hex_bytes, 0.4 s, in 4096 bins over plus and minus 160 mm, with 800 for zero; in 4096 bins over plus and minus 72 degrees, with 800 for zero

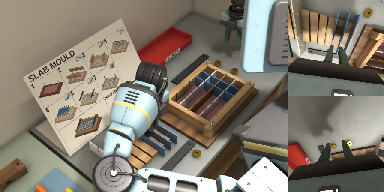R 335 873 1193, 0 100 -1, 76 0 -65, 36. L 4 866 750, 0 100 0, 65 0 76, 17. Base. Camera 971, -2 70 71, 100 2 0

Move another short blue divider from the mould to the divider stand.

800800800800800800AC6730CB07C6800800800D7C800800800
